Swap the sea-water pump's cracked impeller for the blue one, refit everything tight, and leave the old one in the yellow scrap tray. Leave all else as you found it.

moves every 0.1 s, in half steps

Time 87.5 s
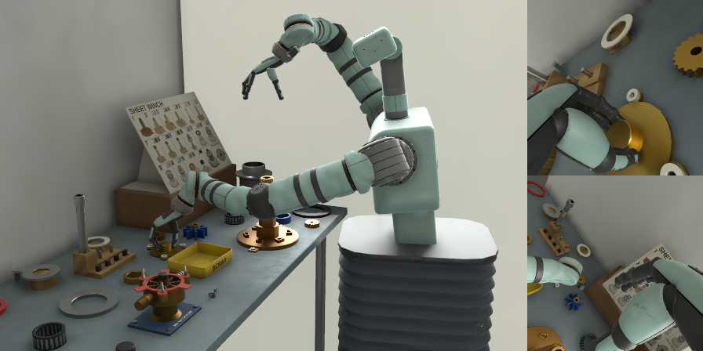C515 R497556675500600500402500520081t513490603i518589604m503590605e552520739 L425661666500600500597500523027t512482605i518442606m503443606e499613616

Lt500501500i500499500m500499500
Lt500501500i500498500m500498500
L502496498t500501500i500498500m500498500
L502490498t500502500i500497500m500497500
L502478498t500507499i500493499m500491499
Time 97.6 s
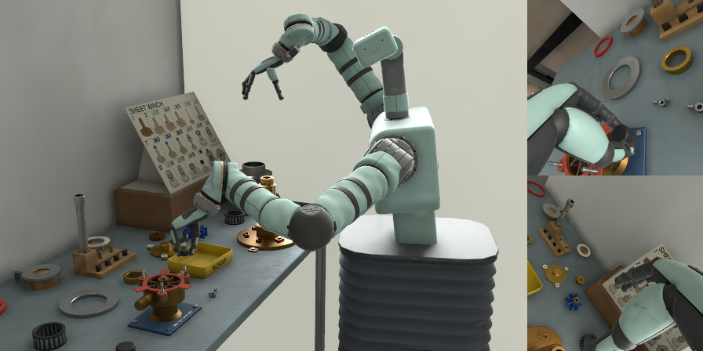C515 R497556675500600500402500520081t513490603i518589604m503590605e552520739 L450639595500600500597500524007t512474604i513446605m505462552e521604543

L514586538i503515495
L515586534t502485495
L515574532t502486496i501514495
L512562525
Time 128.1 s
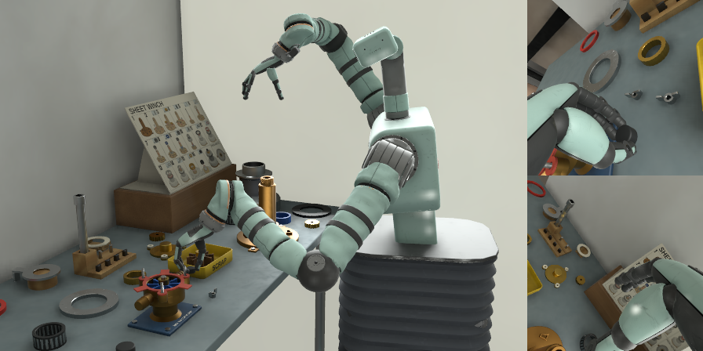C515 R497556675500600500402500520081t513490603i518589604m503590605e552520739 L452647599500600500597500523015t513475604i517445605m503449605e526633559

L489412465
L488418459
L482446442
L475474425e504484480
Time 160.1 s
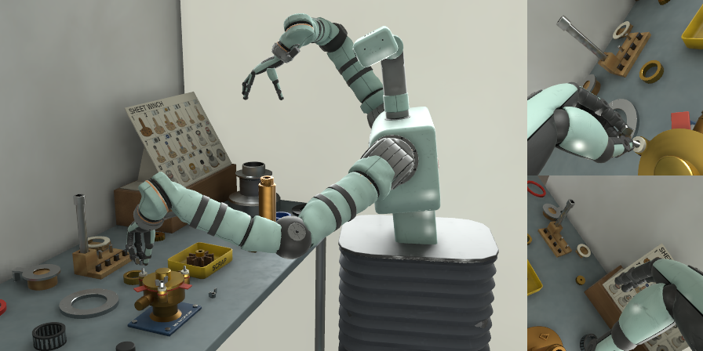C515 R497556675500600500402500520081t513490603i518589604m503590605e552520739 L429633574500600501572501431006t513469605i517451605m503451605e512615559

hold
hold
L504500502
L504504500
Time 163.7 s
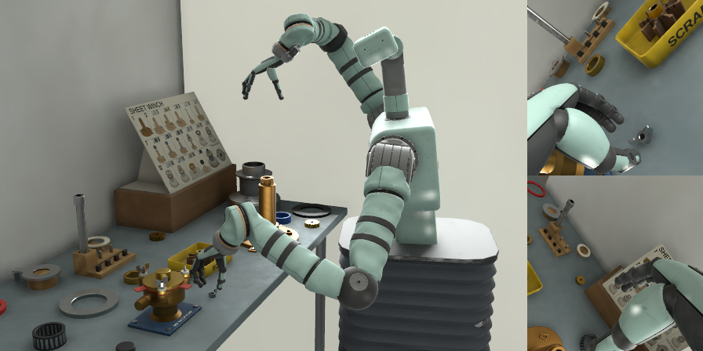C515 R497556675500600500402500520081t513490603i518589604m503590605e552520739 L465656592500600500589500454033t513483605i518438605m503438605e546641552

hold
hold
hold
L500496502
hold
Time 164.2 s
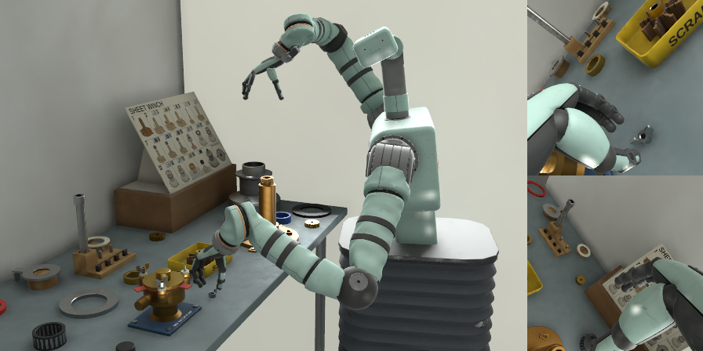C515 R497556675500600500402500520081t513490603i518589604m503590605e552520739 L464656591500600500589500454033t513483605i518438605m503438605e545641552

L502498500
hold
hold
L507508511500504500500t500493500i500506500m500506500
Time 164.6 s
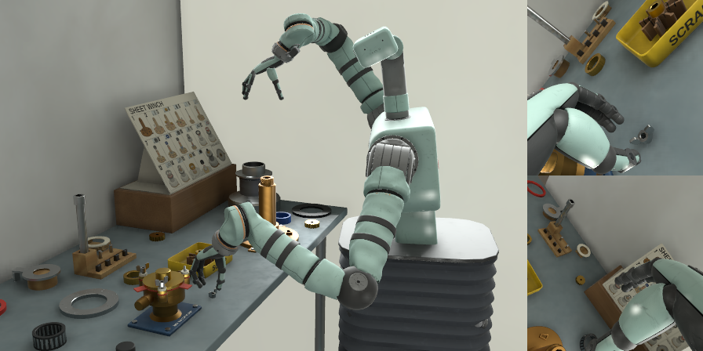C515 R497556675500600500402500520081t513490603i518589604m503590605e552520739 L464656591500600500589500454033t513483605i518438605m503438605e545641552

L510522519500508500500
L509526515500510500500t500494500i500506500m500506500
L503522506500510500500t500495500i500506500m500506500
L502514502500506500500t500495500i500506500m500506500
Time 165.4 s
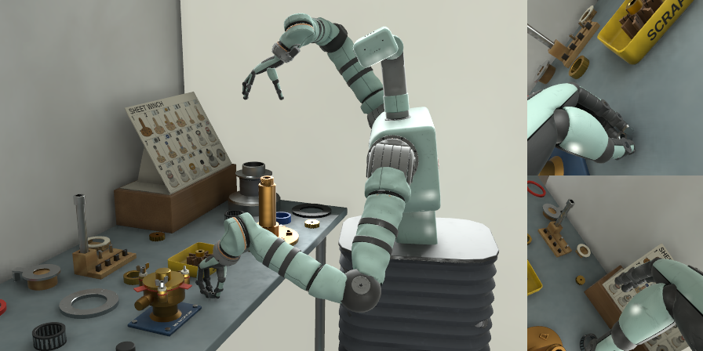C515 R497556675500600500402500520081t513490603i518589604m503590605e552520739 L465663594500600500585500448008t513472606i518451606m503452606e548643553

L502498502t500495499i500504499m501502499
Lt501490497i500506498
Lt501486495i499508497m501502498
Li499508497m500504498
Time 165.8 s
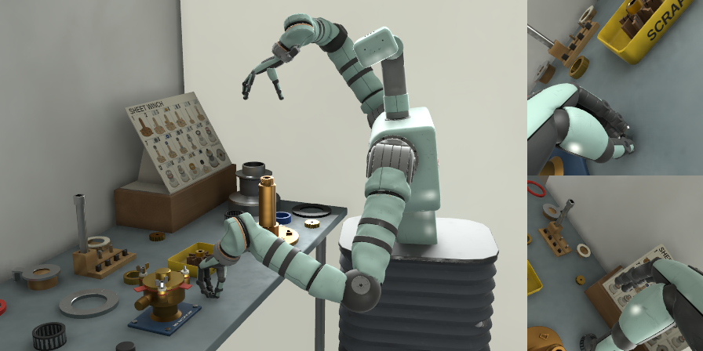C515 R497556675500600500402500520081t513490603i518589604m503590605e552520739 L465663594500600500585500448006t513471605i518452606m504452606e548643553

L502496502t501487496
L502488502m500505498
L502480500
L502472500i499509497
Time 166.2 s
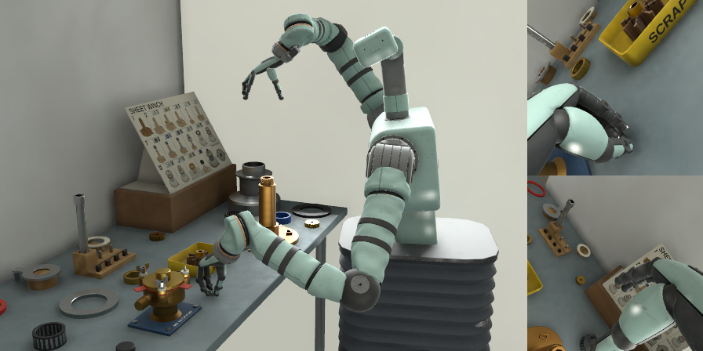C515 R497556675500600500402500520081t513490603i518589604m503590605e552520739 L465661594500600500585500447006t512471605i518452606m503452606e547642553

L502464500t502487496e486488495
L497452494500504500500e479480490
L489440485500508500500e470466481
L484426478500510500500e462454476
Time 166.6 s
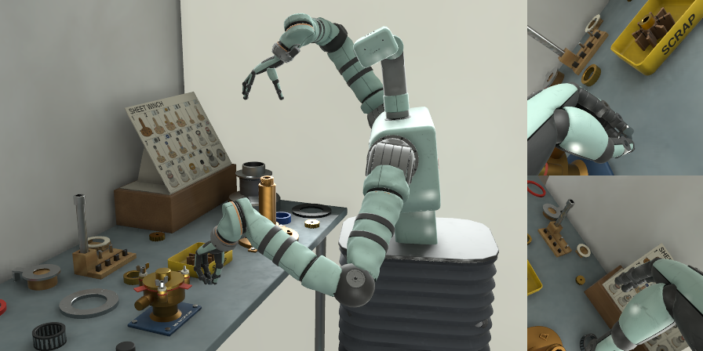C515 R497556675500600500402500520081t513490603i518589604m503590605e552520739 L464652592500600500584500445006t513471605i518452606m503453606e543638550

L480418474500512500500e460448474
L480414474500512500500e460444476
L481416472500512500500e462444480
L472432461500512500500e465452491
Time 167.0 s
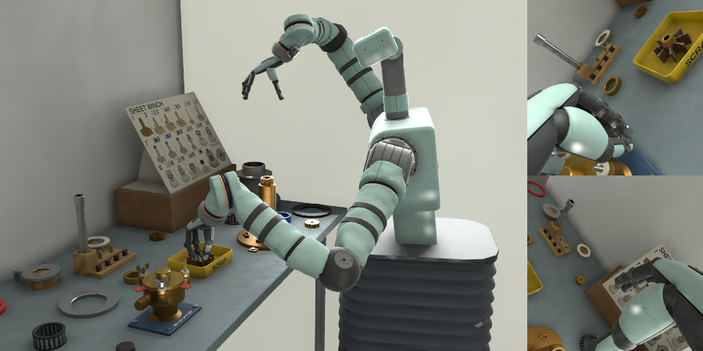C515 R497556675500600500402500520081t513490603i518589604m503590605e552520739 L459634586500600500578500438006t513471605i518452606m503453606e534625544

L465456450500512500500
L468494457500510502500
L479524472500510502500
L491522487
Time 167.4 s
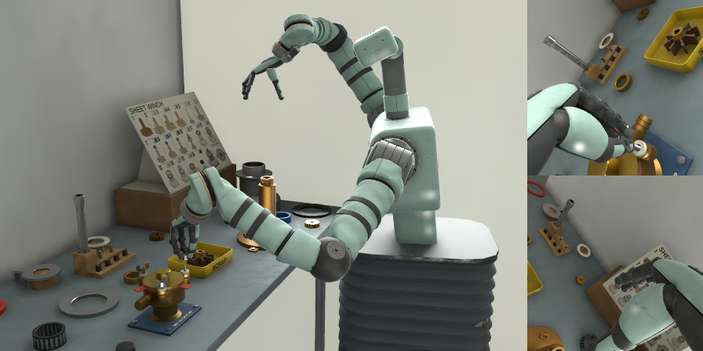C515 R497556675500600500402500520081t513490603i518589604m503590605e552520739 L452632577500600501572500431006t513471605i518452606m503453606e530622545

hold
hold
L504496502498500500500
hold
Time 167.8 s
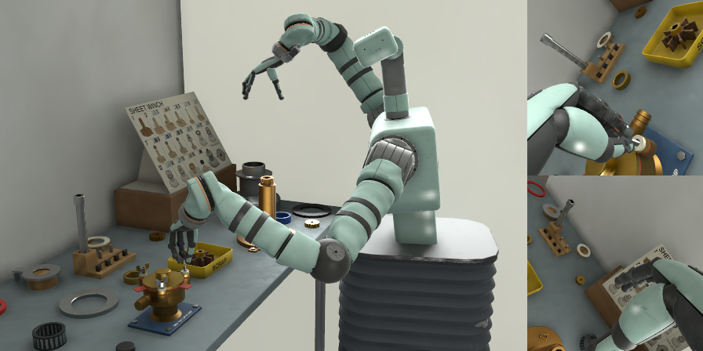C515 R497556675500600500402500520081t513490603i518589604m503590605e552520739 L452633576500600500572500431006t513471605i518452606m503453606e530622545

hold
L502500502
L502504502
L502508502
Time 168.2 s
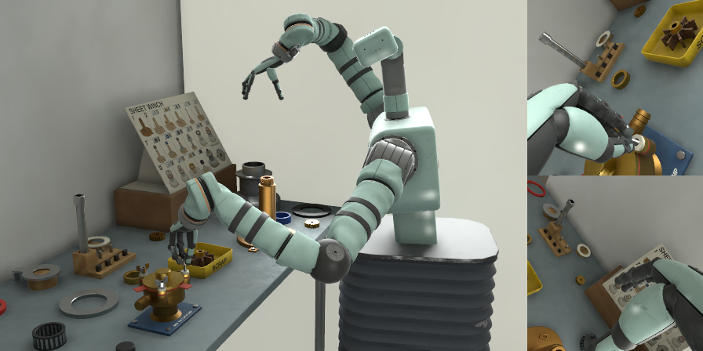C515 R497556675500600500402500520081t513490603i518589604m503590605e552520739 L452634576500600500572500431006t513471605i518452606m503453606e530623546

L504508502
L504508502
L502508500
L502504500
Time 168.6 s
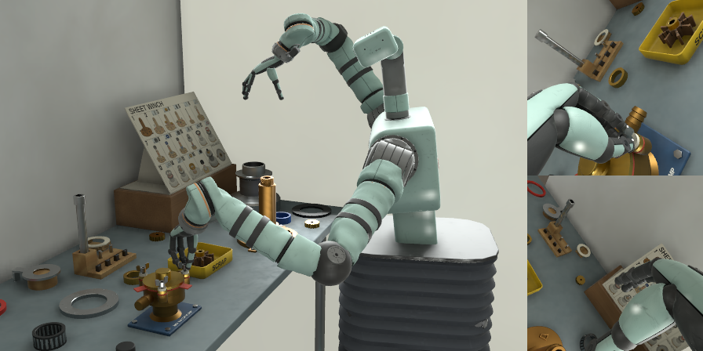C515 R497556675500600500402500520081t513490603i518589604m503590605e552520739 L452637576500600500572500431006t513471605i518452606m503453606e531624546

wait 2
Lt500494498i500505498m500502499
L502494502t500501500i500500501m500501500
Li500499500m500499500
Lt500501500i500498500m500498500
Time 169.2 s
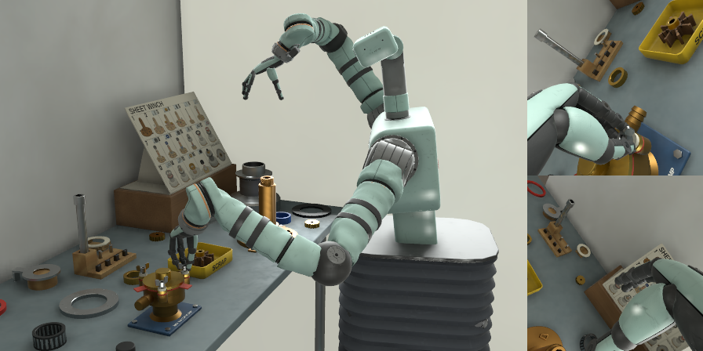C515 R497556675500600500402500520081t513490603i518589604m503590605e552520739 L452637576500600500572500431009t513473605i518451607m503452606e531624546

L504490500t500501500i500498499m500497500
L504484500t500502500i500497500m500497500
L502470502t500507499i500492499m500492499
L502460502500498502500i500492499m500492499
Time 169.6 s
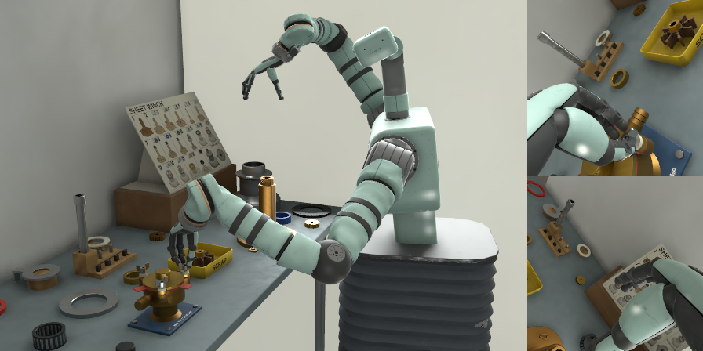C515 R497556675500600500402500520081t513490603i518589604m503590605e552520739 L452634576500600500572500431015t513475605i518447606m503448605e530622545

L504466500502484504500e500496496
L504478500505470509500t500502500i500498500e512512499
L506486499505466511500e520518498
L508488497503464510500e522516496
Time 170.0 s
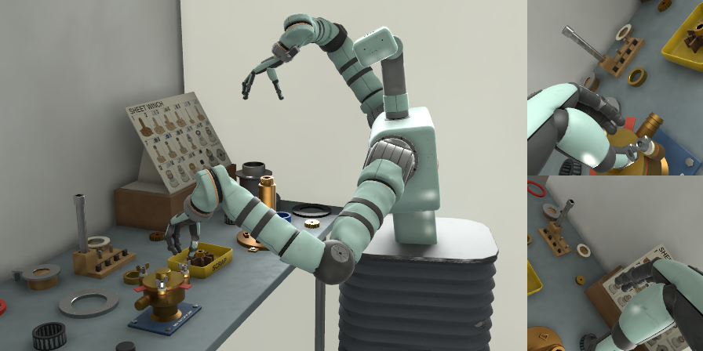C515 R497556675500600500402500520081t513490603i518589604m503590605e552520739 L452629576495600502583505445026t512480604i518441605m503442605e533623544

L509492495503464510500e522518498
L509496493505464511500
L509498491505464511500
L509496491503464510500
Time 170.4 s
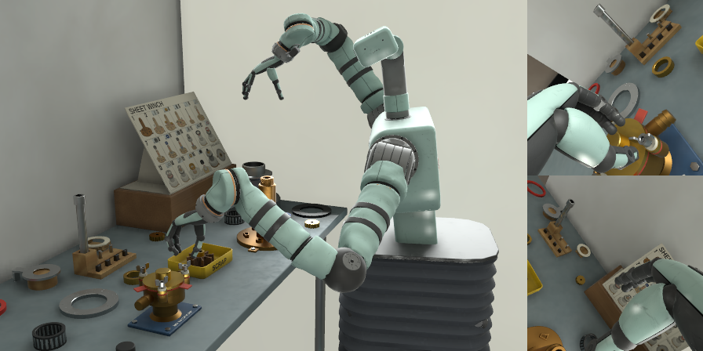C515 R497556675500600500402500520081t513490603i518589604m503590605e552520739 L453629574486599503595514470026t512480604i518442605m503442605e538627543

L511496491503464508500
L511496491505464509500e513522507
L509496491503466510500e511524513
L509496491503464510500
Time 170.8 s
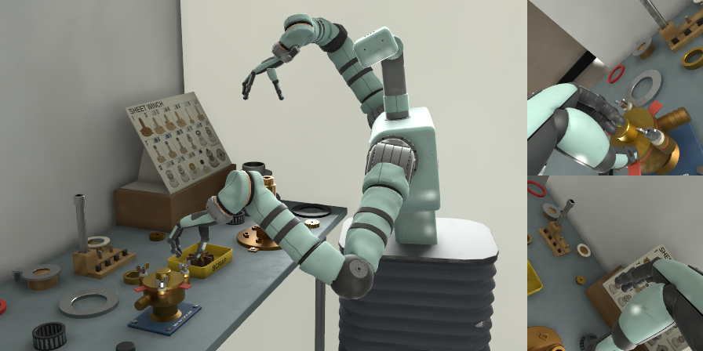C515 R497556675500600500402500520081t513490603i518589604m503590605e552520739 L454628572479598501598521497026t512480604i518442605m503442605e542632545

L509496491503464510500
L511498491503464510500
L511498491503464510500
L509498493503464510500
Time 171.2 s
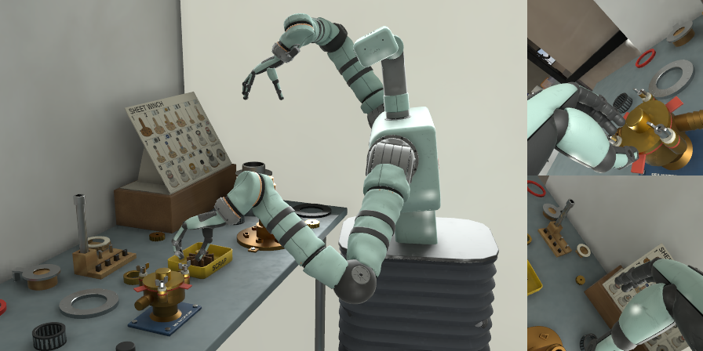C515 R497556675500600500402500520081t513490603i518589604m503590605e552520739 L456628569471596497592529525026t512480604i518442605m503442605e544636547

L509496493503464510500
L509496493503468508500
L506496497502480504500
hold
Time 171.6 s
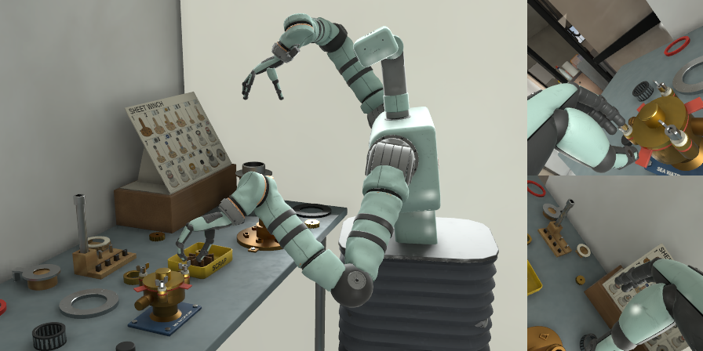C515 R497556675500600500402500520081t513490603i518589604m503590605e552520739 L457628567467594492583533545026t512480604i518442605m503442605e543640552

hold
hold
Lt513495500i500491501m500496502
Lt534479493i502470498m500478504
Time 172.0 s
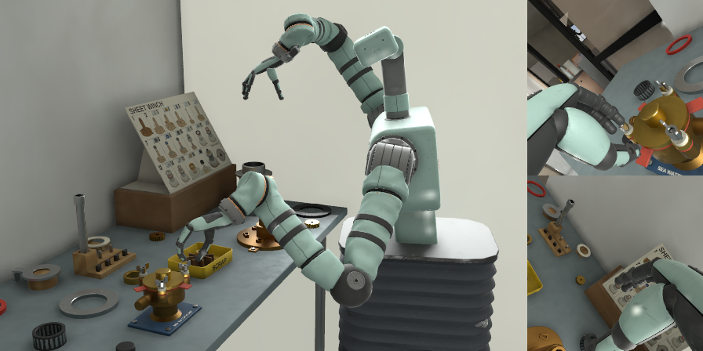C515 R497556675500600500402500520081t513490603i518589604m503590605e552520739 L457628567467594492583533546028t520477605i518436606m503439606e543640552

Lt542462480i503454488m500451496
Lt530451468i504451477m501441482
Lt501450462i503469480
Lt490467475i502485487m501478484
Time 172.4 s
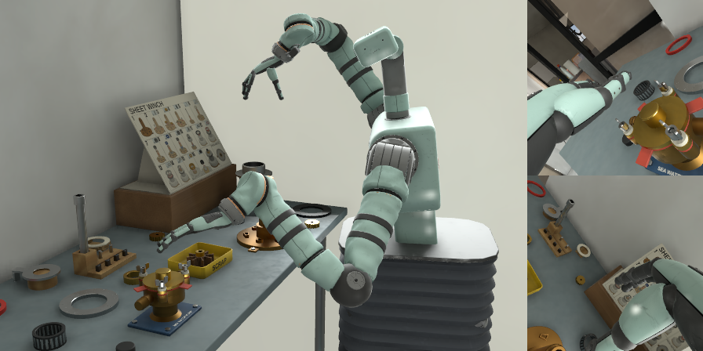C515 R497556675500600500402500520081t513490603i518589604m503590605e552520739 L457628567467594492583533546029t556422569i522384586m504378592e543640552

Lt490486490i500498498m500495496
Lt496499501i497506506m500507505
Lt497511508i492532521m499539517
Lt491522510i493559522m500575501
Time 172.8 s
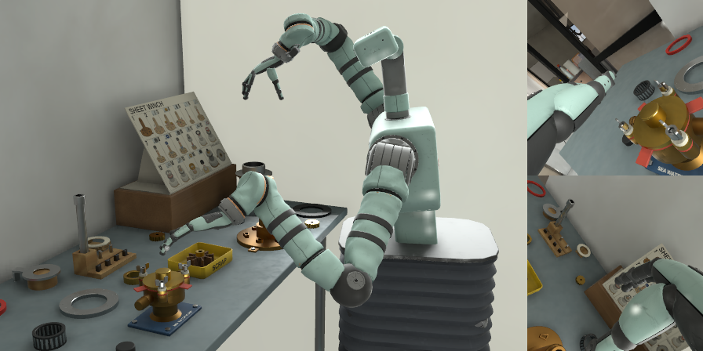C515 R497556675500600500402500520081t513490603i518589604m503590605e552520739 L457628567467594492583533546007t547421570i517400599m503401603e543640552

Lt482533506i495563513m501573472
Lt473538496i499547501m502546461
hold
hold
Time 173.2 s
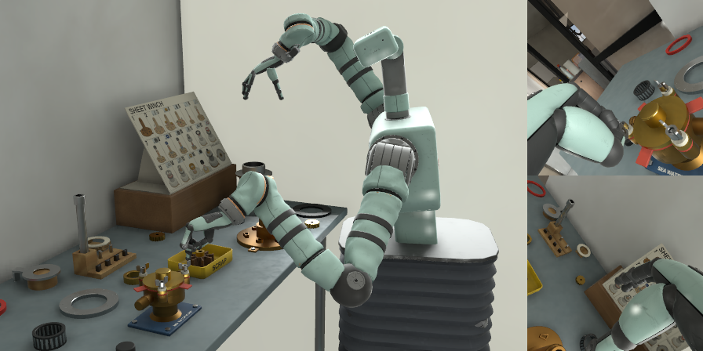C515 R497556675500600500402500520081t513490603i518589604m503590605e552520739 L457628567467594492583533546000t522460569i514456606m505463568e543640552

Lm500501494
L501496506i500502499
L491498531t499501499m500500497
L478500556
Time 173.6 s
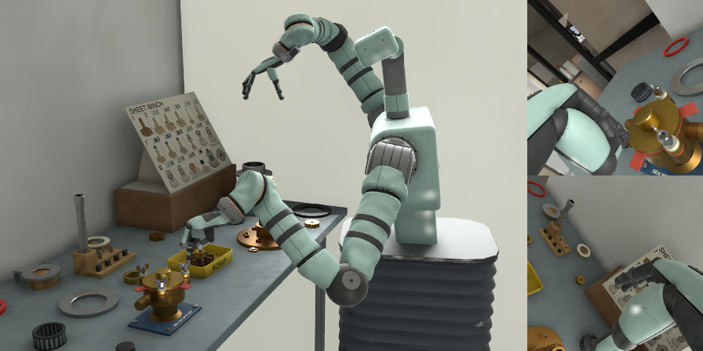C515 R497556675500600500402500520081t513490603i518589604m503590605e552520739 L455629571467594492583533546000t518463568i515461604m505463563e541640554

L476510562
L481518550i500499500
L491522529i500499500
L499522510i500499500
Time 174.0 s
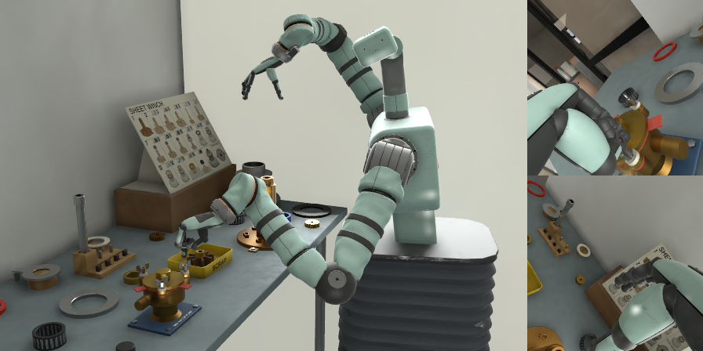C515 R497556675500600500402500520081t513490603i518589604m503590605e552520739 L451633580467594492583533546000t518463568i515462604m505463563e536642560

L504518500i499497501
L504512500
L502504500i500499501
Li500499500
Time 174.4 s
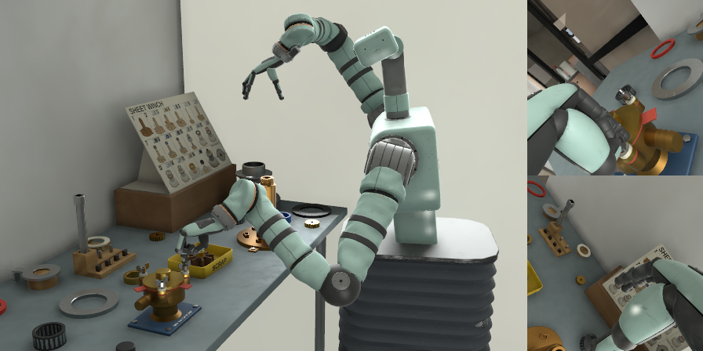C515 R497556675500600500402500520081t513490603i518589604m503590605e552520739 L451636580467594492583533546000t518463568i515461604m505463563e538643559

Li500499500
hold
L504496500i500501500
L512496501
L522496498i500501500
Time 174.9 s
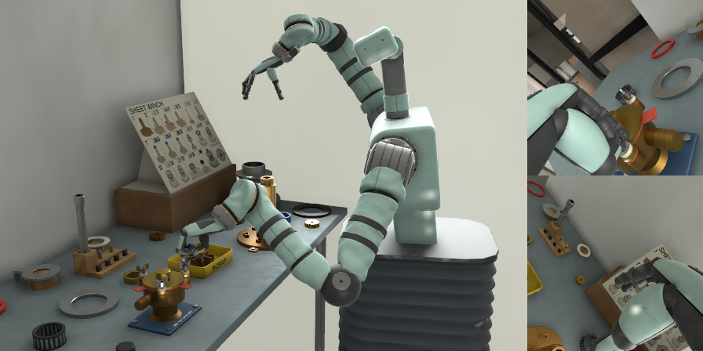C515 R497556675500600500402500520081t513490603i518589604m503590605e552520739 L452636580467594492583533546000t518463567i515461604m505463563e538643559

L527496489i500499500
L526496478e524498478
L509496465e519488470
L490496457e509482473
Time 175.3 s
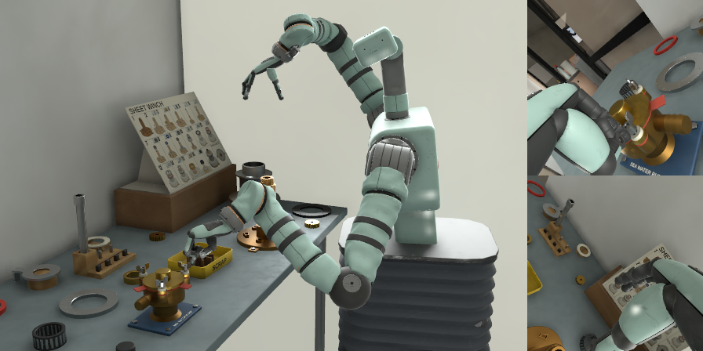C515 R497556675500600500402500520081t513490603i518589604m503590605e552520739 L456636575467594492583533545000t518463568i515463603m505463563e543643555

L466496475i499498501e485482488
L454498501i499497501
L467500533
L493498552i499494502
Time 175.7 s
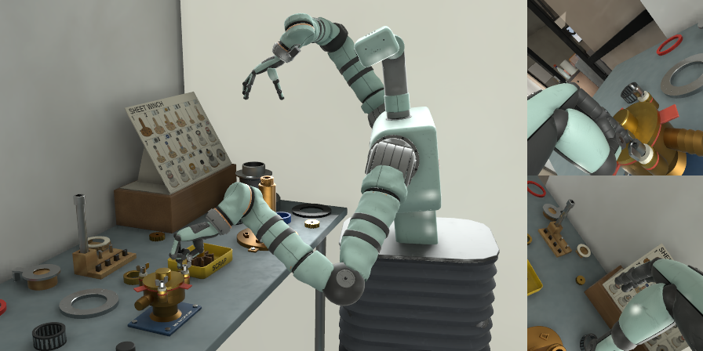C515 R497556675500600500402500520081t513490603i518589604m503590605e552520738 L449636574467594492583533546000t518463568i515462604m505463563e538640556

L524496545
L548494523i499498501
L549496491i500502500
L534496463e535494467
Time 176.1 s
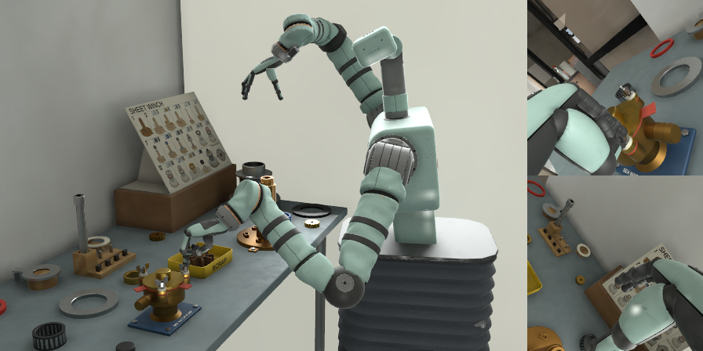C515 R497556676500600500402500520081t513490603i518589604m503590605e552520739 L455636579467594493583533545000t518463567i514455606m505463563e541644558

L503496450i500504499
L472498459
L455498490i500501500
L457498524i499497501
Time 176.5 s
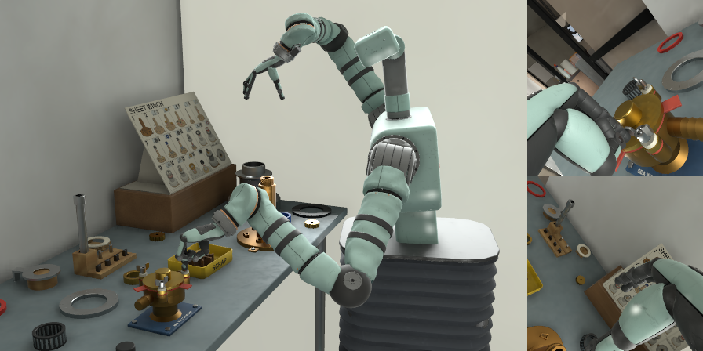C515 R498556675500600500402500520081t513490603i518589604m503590605e552520739 L451636572467594492583533546000t518463567i515462604m505463563e541640554

L484498545i499496501
L515496550
L541494530
L552496503e533512491
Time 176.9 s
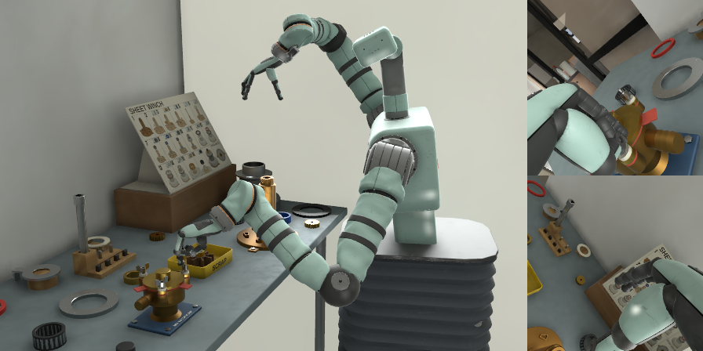C515 R497556675500600500402500520081t513490603i518589604m503590605e552520739 L452637580467594492583533546000t518463567i514455606m505463563e539643559

L537496471e535498471
L515496449i500505499e525488466
L484498458i500503499e500484478
L458498480i500498501e474482495
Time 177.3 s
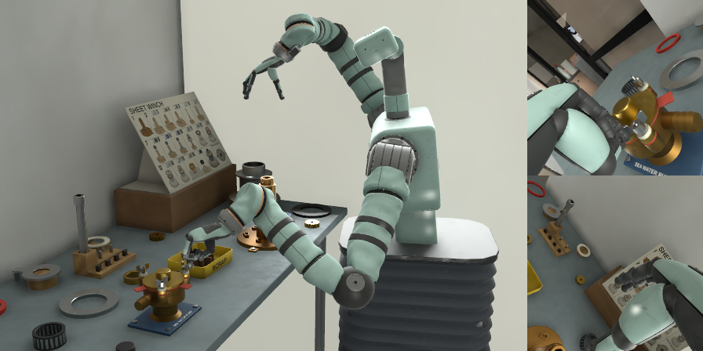C515 R498556675500600500402500520081t513490603i518589604m503590605e552520739 L455637573467594492583533546000t518463567i515463603m505463563e543642554

L456498514i499497501e462492514
L472498541
L505498549i499497501
L534494540
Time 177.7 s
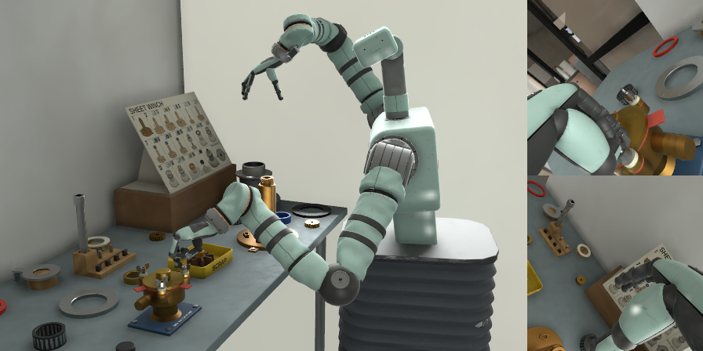C515 R497556675500600500402500520081t513490603i518589604m503590605e552520739 L449637578467594492583533546000t518463567i514458605m505463563e537642558

L549494511
L548496481i501504498
L522496458i501506498
L493496451e511480467
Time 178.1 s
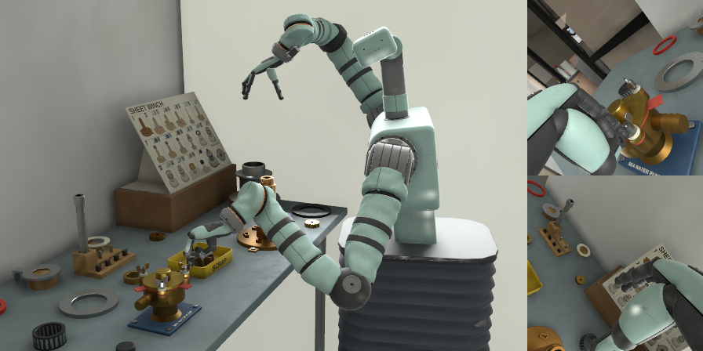C515 R497556675500600500402500520081t513490603i518589604m503590605e552520739 L456637576467594492583533545000t518463567i515461604m505463563e544644556

L465498472i499497501e483478484
L452500501i499497501e465486507
L467500531e466500523
L493498550i499497501e477512528
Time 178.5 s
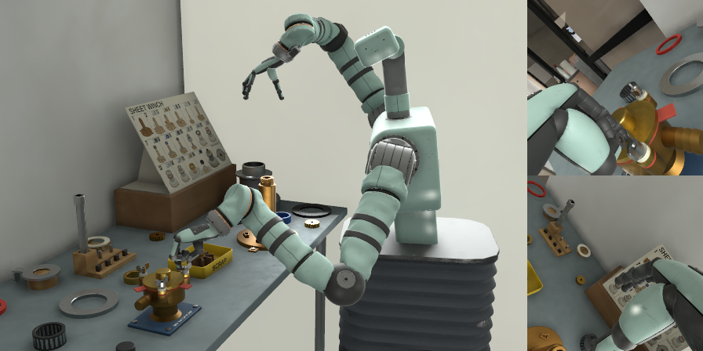C515 R497556675500600500402500520081t513490603i518589604m503590605e552520738 L449637574467594492583533546000t518463567i515461604m505463563e539641556

L520496542i499497501
L536496524i500498501
L538496504i500499500
L529496491i500503499
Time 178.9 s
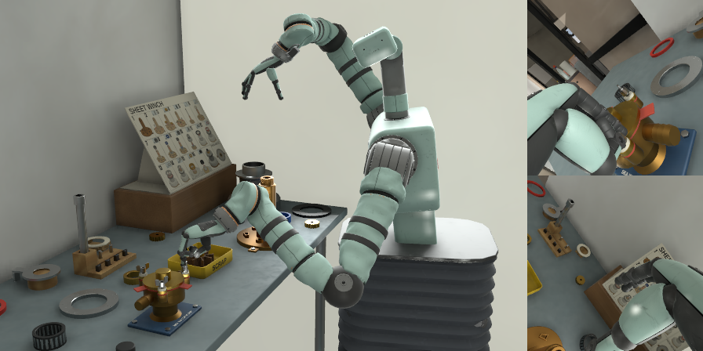C515 R497556675500600500402500520081t513490603i518589604m503590605e552520739 L453637580467594492583533546000t518463567i514453606m505463563e540644559

L519496486
L514498479i500506498
L508498481i500506498
L506498482500498500500
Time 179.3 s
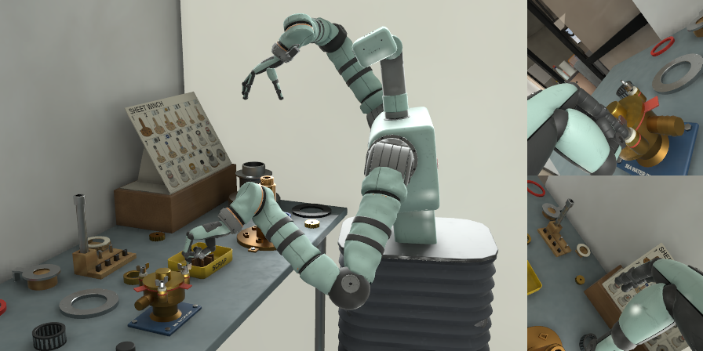C515 R497556676500600500402500520081t513490603i518589604m503590605e552520739 L455637578467594493583533545000t518463567i514457605m505463563e543644557

L506498484i500506498
L508498485i500506498
Li500506498
Li501507497
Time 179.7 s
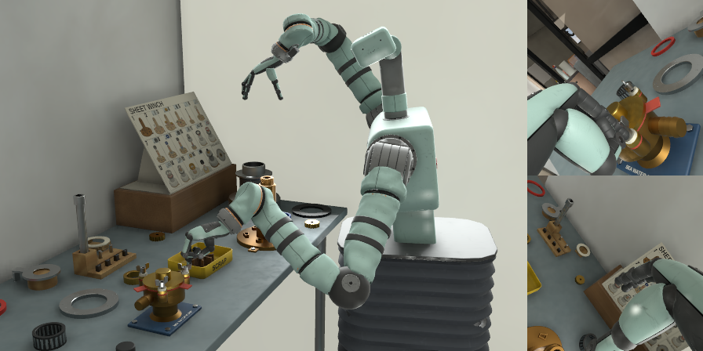C515 R497556676500600500402500520081t513490603i518589604m503590605e552520739 L455637578467594493583533545000t518463567i515459605m505463563e543644557

Li501507497
Li501503498
Li500501500
Li499497502
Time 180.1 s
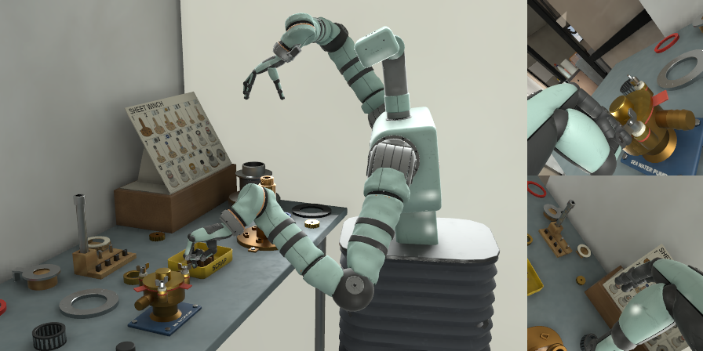C515 R498556674500600500402500520081t513490603i518589604m503590605e552520738 L456637575467594493583533546000t518463567i516467601m505463563e544644556

Li499495502
Li499496502
L502492500i499492503
L504480498i499492503
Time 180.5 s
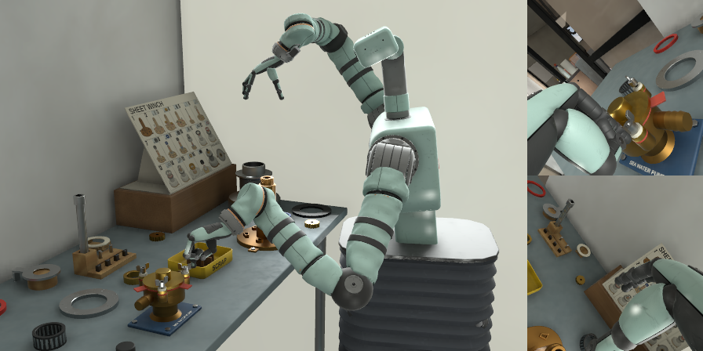C515 R497556675500600500402500520081t513490603i518589604m503590605e552520739 L456637576467594492583533546000t518464568i515465603m505463563e544644556

L504470496
L504466496
L504472498i498493502
Li499500500e492492497
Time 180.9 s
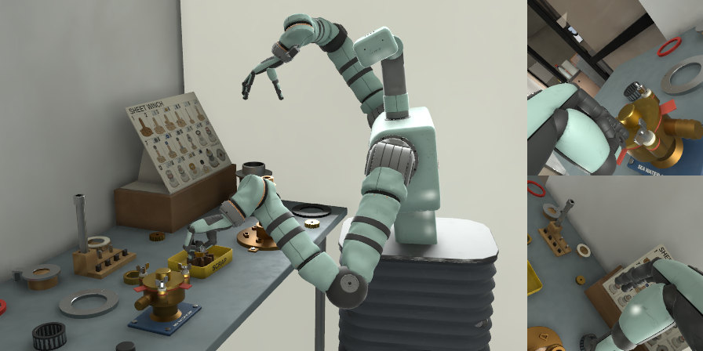C515 R497556675500600500402500520081t513490603i518589604m503590605e552520738 L457632575467594493583533546000t518463567i514458605m505463563e541643557

L502492502i500502499
hold
hold
L516486500i500501500
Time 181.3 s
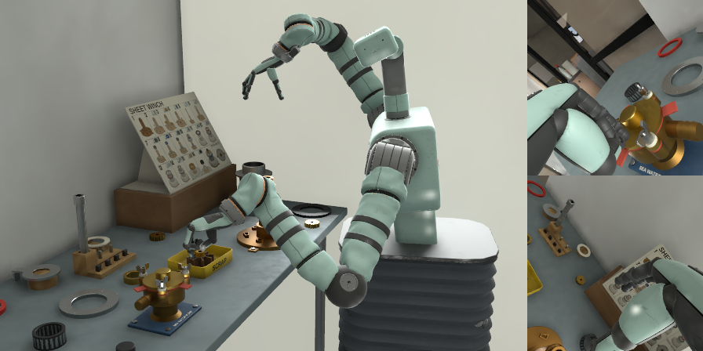C515 R497556675500600500402500520081t513490603i518589604m503590605e552520739 L457631575467594492583533546000t518463567i514460604m505463563e541642556

L528478497i500502500
L539482494i500501500
L541490492i500499500
L526494497
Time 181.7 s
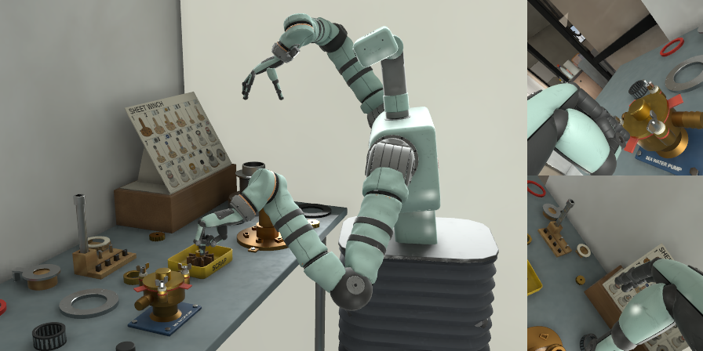C515 R497556675500600500402500520081t513490603i518589604m503590605e552520739 L464628573467594493582533546000t518463567i515460604m505463563e544644556

Li500499500
hold
Li500499501
L498496504
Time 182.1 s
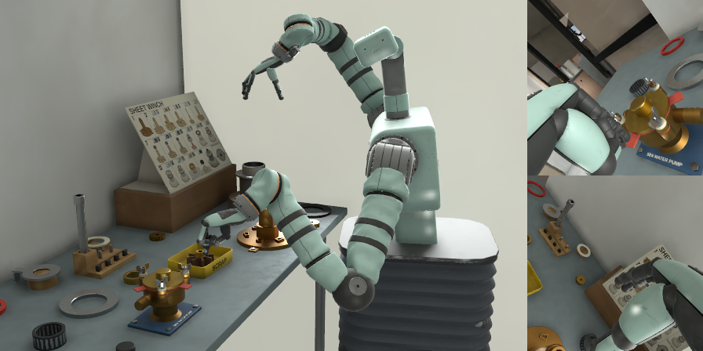C515 R497556675500600500402500520081t513490603i518589604m503590605e552520739 L465628573467594492583533546000t518463568i515462604m505463563e545644556

L478498516
L457502530i499499501
L457514532
L470528523e490496501
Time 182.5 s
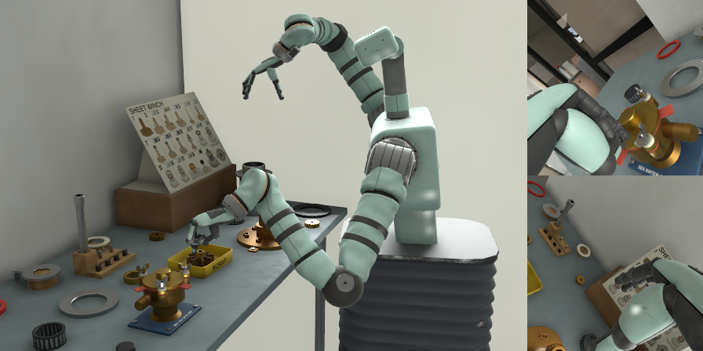C515 R497556675500600500402500520081t513490603i518589604m503590605e552520739 L457630578467594492583532546000t518463567i515460604m505463563e539643559

L485528513
L498524504
L504516500
L504510500
